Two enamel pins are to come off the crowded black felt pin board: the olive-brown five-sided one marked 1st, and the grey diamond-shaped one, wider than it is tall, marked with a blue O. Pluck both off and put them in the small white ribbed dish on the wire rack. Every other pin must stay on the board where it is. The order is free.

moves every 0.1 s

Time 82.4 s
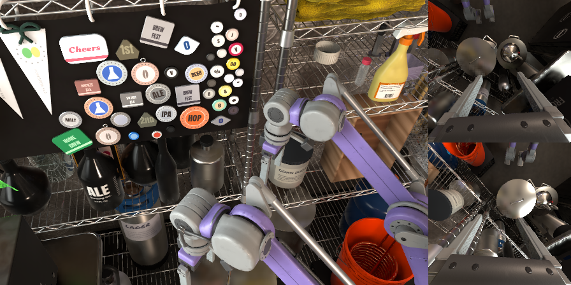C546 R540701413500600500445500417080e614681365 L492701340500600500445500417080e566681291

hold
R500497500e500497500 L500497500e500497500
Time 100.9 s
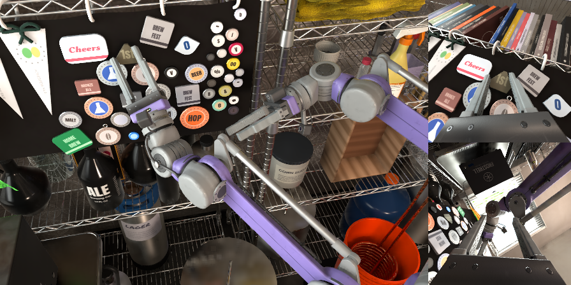C546 R510639390415523453529446421061e638642350 L452606419459437566589458516043e552665310

L512509472508505506500
L517515466512507509500
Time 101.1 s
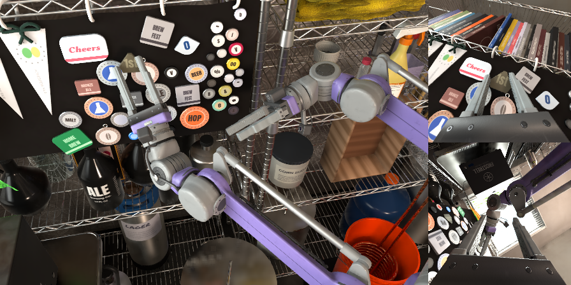C546 R510639390415523453529446421061e638642350 L455609412465431563592461509043e555661306

L524523461516509511500
L528530459520510512500
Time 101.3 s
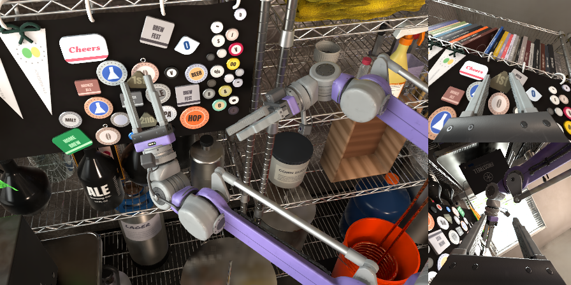C546 R510639390415523453529446421061e638642350 L461615403475421556595468498043e556659303

L532536460522510513500
L533539462523509513500
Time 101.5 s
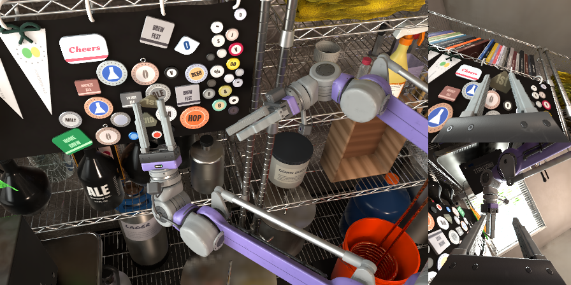C546 R510639390415523453529446421061e638642350 L468623395486411543597479487043e556659303

L534541464524509513500
L537541467523509513500
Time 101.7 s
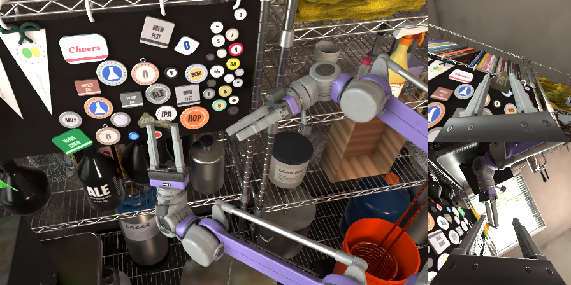C546 R510639390415523453529446421061e638642350 L475632387497404528597490477043e554661305

L540539472522509513500
L542533479519509512500
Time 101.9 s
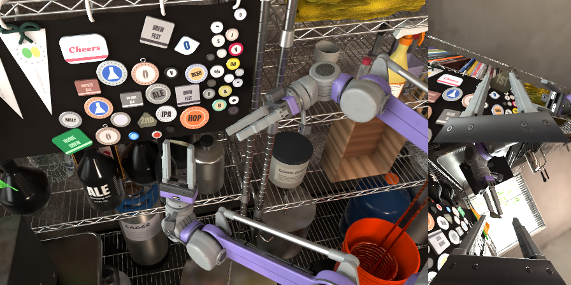C546 R510639390415523453529446421061e638642350 L484640381507401513596503471043e552665308

L540524488514507511500
L534516495510505508500
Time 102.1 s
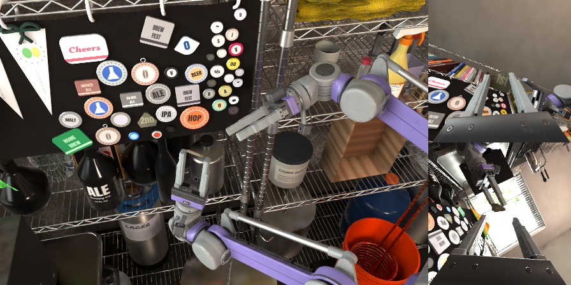C546 R510639390415523453529446421061e638642350 L492644379514401503593512467043e552666311

L525510499507503506500
L515505500
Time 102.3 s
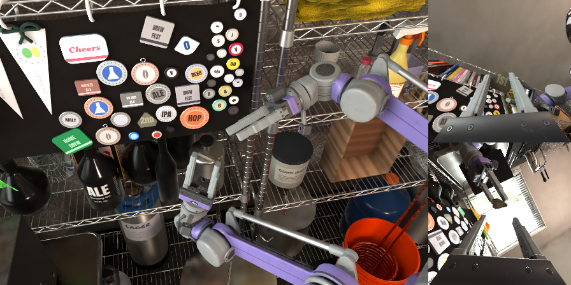C546 R510639390415523453529446421061e638642350 L497646379518402499592517466043e552667313

L506501500501501502500
L502500500
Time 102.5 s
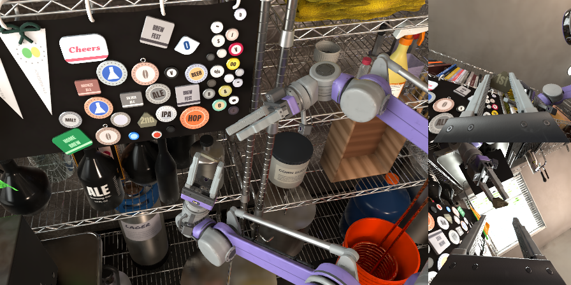C546 R510639390415523453529446421061e638642350 L498646379519402498592518465043e552667313

L500500501500500500500
hold
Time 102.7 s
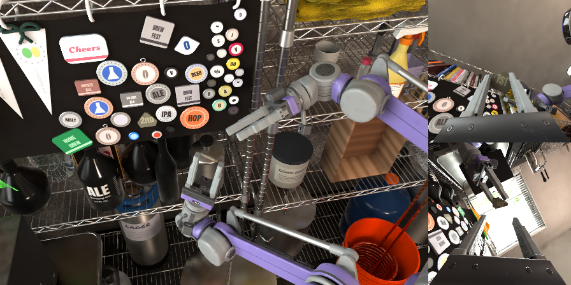C546 R510639390415523453529446421061e638642350 L498646379519402498592518465043e552667313

R498502498
R493506493
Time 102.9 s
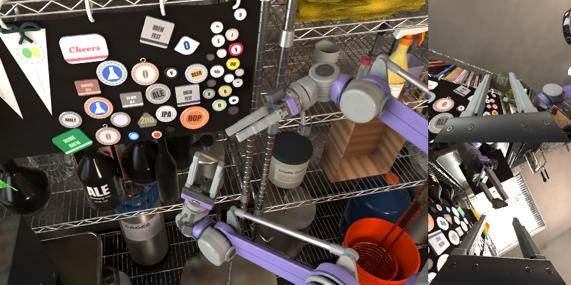C546 R510640389415523453529446421061e638642350 L498646379519402498592518465043e552667313

R487510487
R481514483
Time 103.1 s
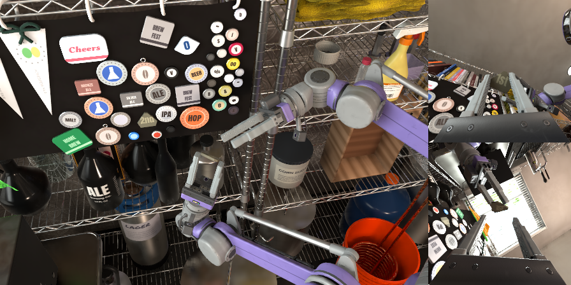C546 R506642386415523453529446421061e638642350 L498646379519402498592518465043e552667313

R480515482
R483514485
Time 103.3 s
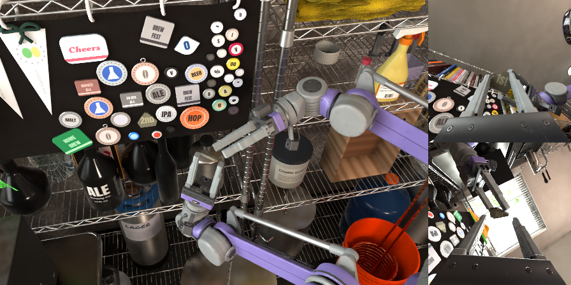C546 R502645382415523453529446421061e637642350 L498646379519402498592518465043e552667313

R487510489
R491507492
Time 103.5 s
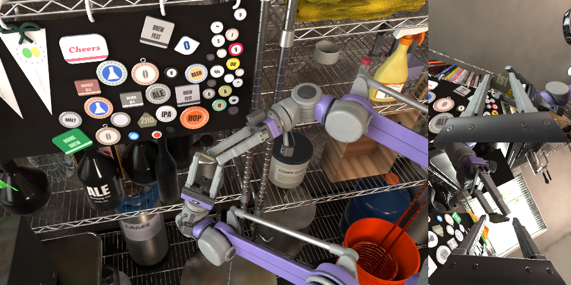C546 R499647380415523453529446421061e637642350 L498646379519402498592518465043e552667313

R495504495
R498502498
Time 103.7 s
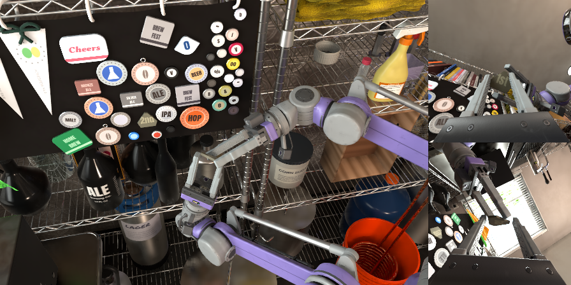C546 R498648379415523453529446421061e637642350 L498646379519402498592518465043e552667313

hold
hold
R500500500500500500460
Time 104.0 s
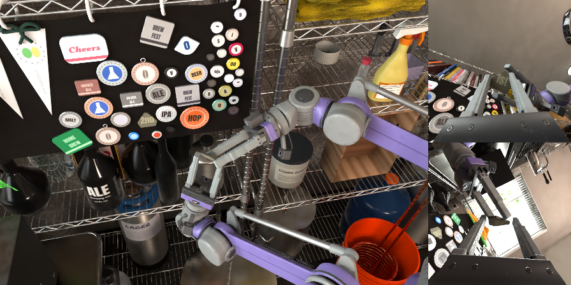C546 R498648379415523453529446421061e637642350 L498646379519402498592518465043e552667313

R500500500500500500460
R500500500500500500460
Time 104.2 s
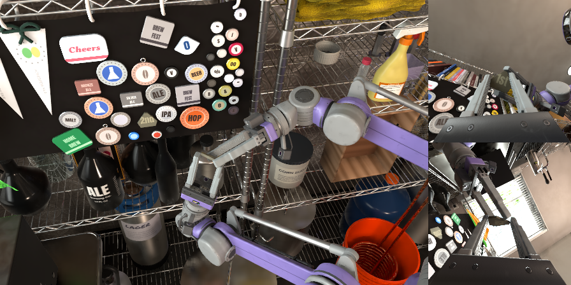C546 R498648379415523453529446421048e637642350 L498646379519402498592518465043e552667313

R500499500500500501490 L500500500
R500499500500500501490
R500500500500500500490
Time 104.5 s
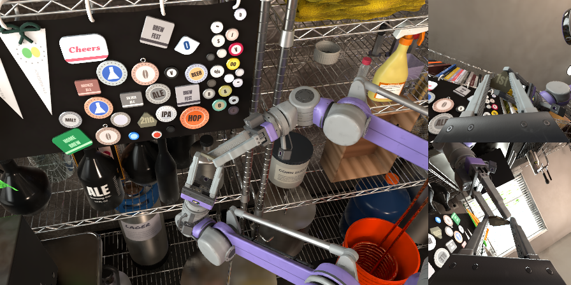C546 R498648379415523453529446421047e637642350 L498646379519402498592518465043e552667313

hold
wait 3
L500500500500500500518
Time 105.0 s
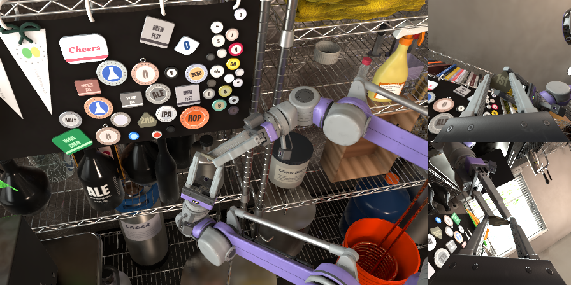C546 R498648379415523453529446421047e637642350 L498646379519402498592518465043e552667313

hold
hold
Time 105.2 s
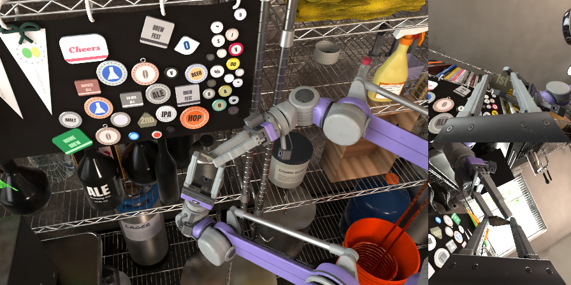C546 R498648379415523453529446421047e637642350 L498646379519402498592518465057e552667313

hold
hold
hold
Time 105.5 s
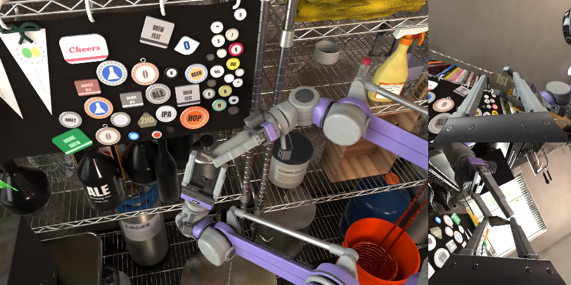C546 R498648379415523453529446421047e637642350 L498646379519402498592518465061e552667313

R502498502
R506495505
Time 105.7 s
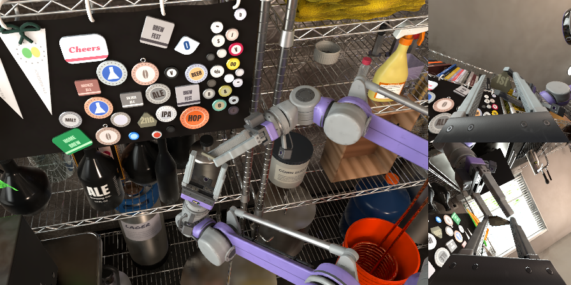C546 R499648380415523453529446421047e637642350 L498646379519402498592518465061e552667313

R510492509501500500500
R514490512502500499500
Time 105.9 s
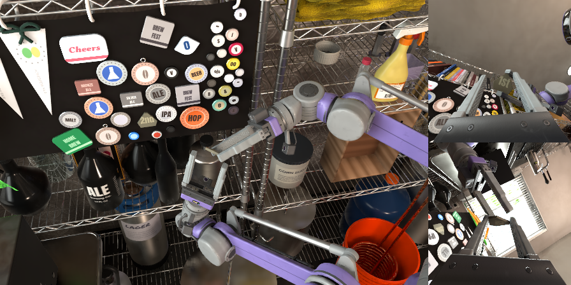C546 R501646382415524453529447420047e637642350 L498646379519402498592518465061e552667313

R520491517506498495500
R527494522514496490500
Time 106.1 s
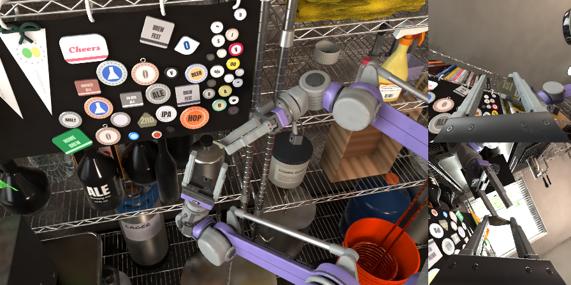C546 R506644386417531454527450418047e637642350 L498646379519402498592518465061e552667313

R535501527521494485500
R542508533525493482500
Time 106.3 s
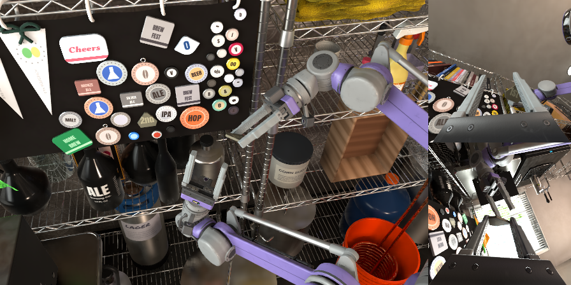C546 R515644392424548457526462411047e635642352 L498646379519402498592518465061e552667313

R548515537527492480500
R551520540527492478500
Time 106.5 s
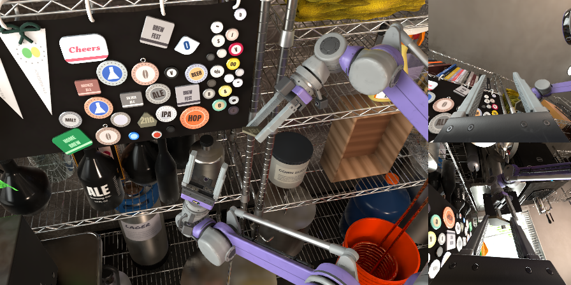C546 R525648401435567464527476407047e632643355 L498646379519402498592518465061e552667313

R552522542528492477500
R552523544528492477500
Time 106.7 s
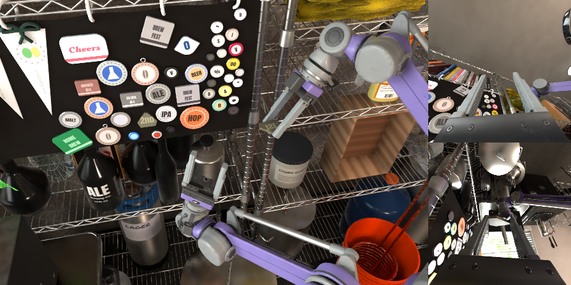C546 R537653410449583476530491405047e630644358 L498646379519402498592518465061e552667313

R551522546527492478500
R549521548527491477500
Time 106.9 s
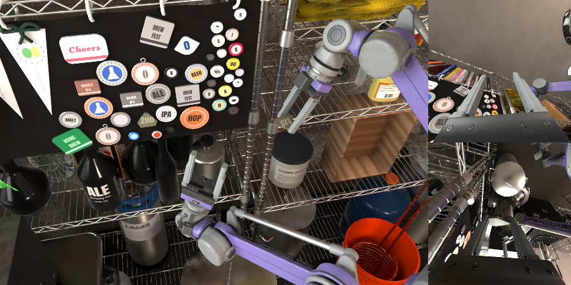C546 R548657420465593490535504407047e630644359 L498646379519402498592518465061e552667313

R547520551527491477500
R545517553527491477500
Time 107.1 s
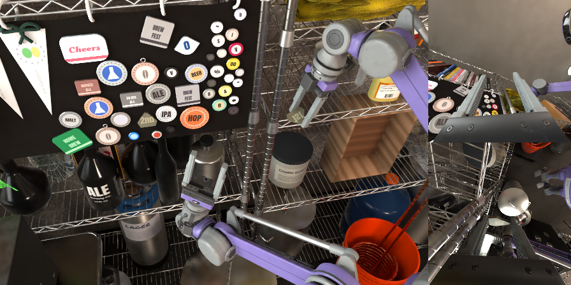C546 R558661431481598507543515411047e630644360 L498646379519402498592518465061e552667313

R543515556527491477500
R540513558527491476500
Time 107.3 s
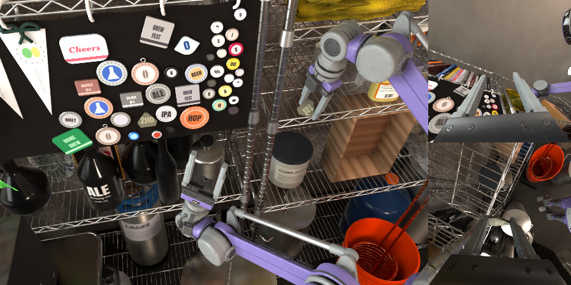C546 R567664443497597525552523418047e631644358 L498646379519402498592518465061e552667313

R537510560527491476500
R534507561526491477500
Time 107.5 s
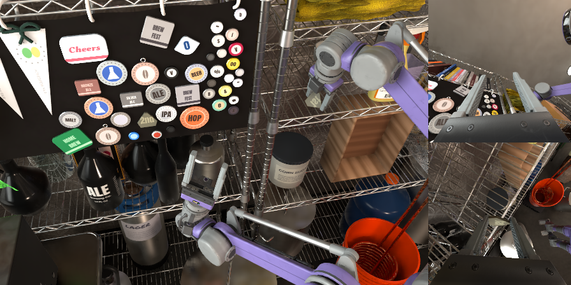C546 R575666456511589544562528427047e632643357 L498646379519402498592518465061e552667313

R531504563525491477500
R528501564523492476500
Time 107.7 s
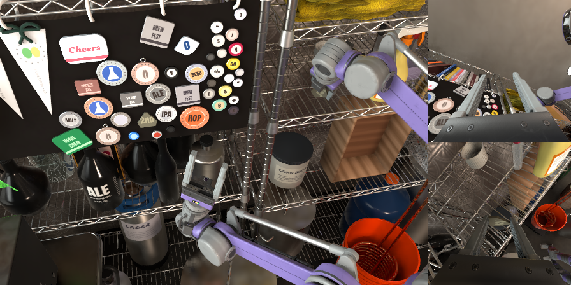C546 R582667469522578559572528436047e633643356 L498646379519402498592518465061e552667313

R524498564522493475500
R521494564520494476500
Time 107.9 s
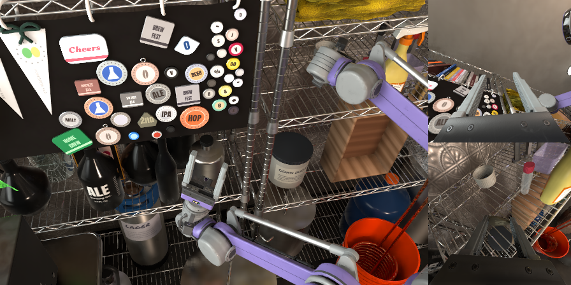C546 R588666483532563571579524444047e632644358 L498646379519402498592518465061e552667313

R517491564518495477500
R513490563516496477500
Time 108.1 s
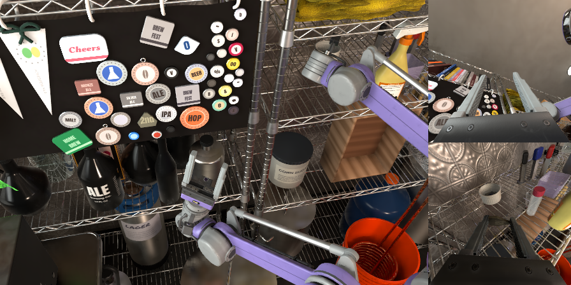C546 R591664497539548579584516449047e629645363 L498646379519402498592518465061e552667313

R509490557513497479500
R505491548511498483500
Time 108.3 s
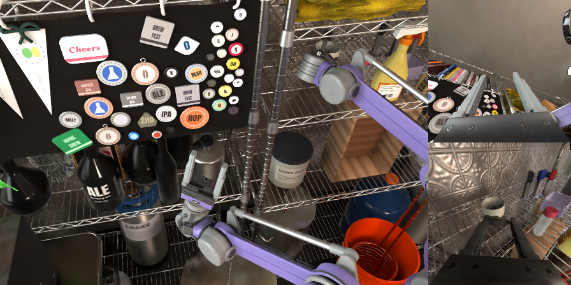C546 R593661509544535583587508451047e625648370 L498646379519402498592518465061e552667313

R503493537508499487500
R502495526506499490500
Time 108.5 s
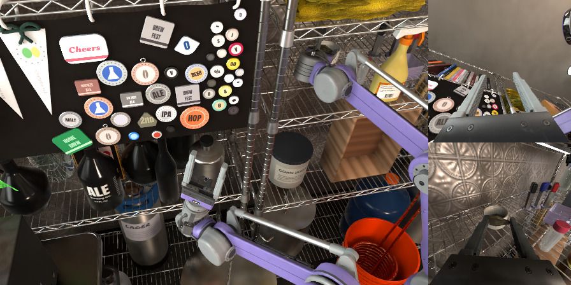C546 R594660516546526585587502451047e622650375 L498646379519402498592518465061e552667313

R501498516504499494500
R500499507
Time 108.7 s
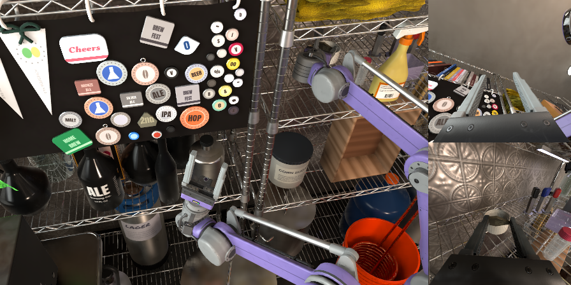C546 R594660519547522586588500452047e621652378 L498646379519402498592518465061e552667313

hold
hold
hold
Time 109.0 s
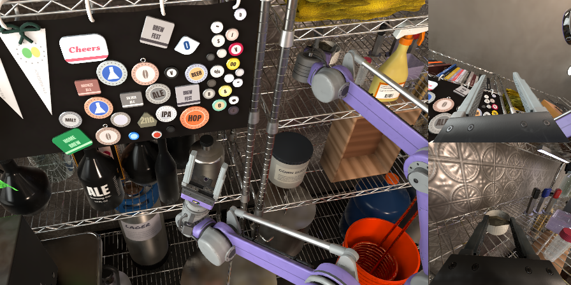C546 R594659519547522586588500452047e621652378 L498646379519402498592518465061e552667313

R503501507
R507500516501500499500
